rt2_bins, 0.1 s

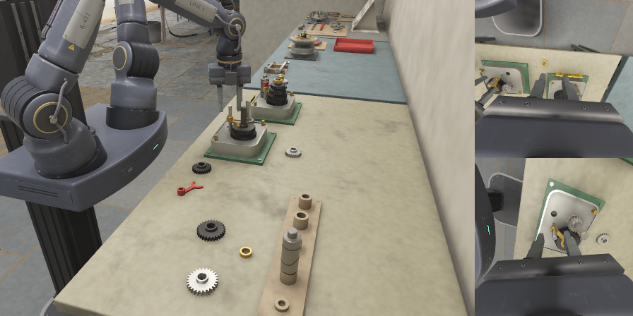R 374 158 972, 0 0 -100, 91 41 0, 40. L 285 376 1065, 0 0 -100, 1 100 0, 33. Base. Camera 679 -784 1358, -25 84 -49, 96 29 0

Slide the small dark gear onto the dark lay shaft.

0 131 112 133 128 128 141 163 128 128 128 128 128 128 179 128 128 128
